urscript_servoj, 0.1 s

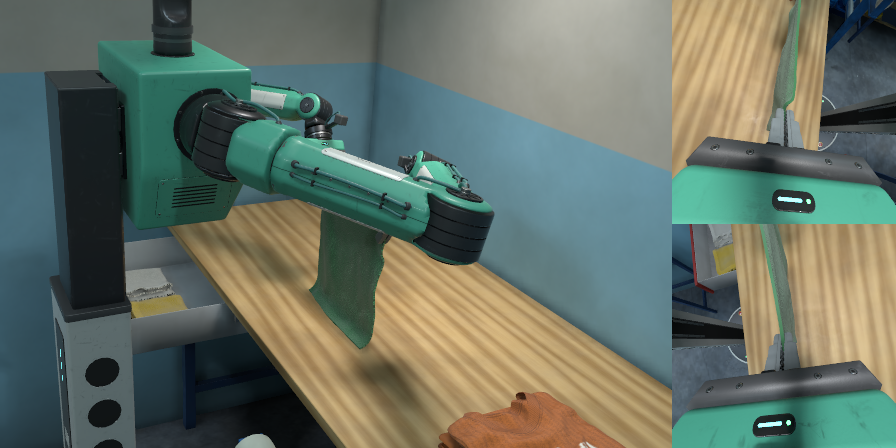R joints 76 56 -88 119 100 -60 -31, 466 -141 1067, -11 52 -85, 99 0 -13, 3. L joints 63 56 -72 119 101 -63 -34, 469 131 1085, -11 -62 -78, -99 1 13, 3. Torso joints 781. Base. Camera -367 -1408 1696, 46 81 -37, 88 -47 6
servoj([1.3206, 0.9800, -1.5420, 2.0813, 1.7466, -1.0547, -0.5441]) # right
rq_move(249) # right
servoj([1.1008, 0.9757, -1.2633, 2.0730, 1.7648, -1.1052, -0.5916]) # left
rq_move(249) # left
set_torso([0.781])
set_base([0.000, 0.000, 0.0000])

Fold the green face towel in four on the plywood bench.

servoj([1.3088, 0.9407, -1.5341, 1.9905, 1.8005, -1.0876, -0.5942]) # right
rq_move(255) # right
servoj([1.1008, 0.9333, -1.2635, 1.9855, 1.8009, -1.1417, -0.6282]) # left
rq_move(254) # left
set_base([0.000, 0.000, -0.0001])
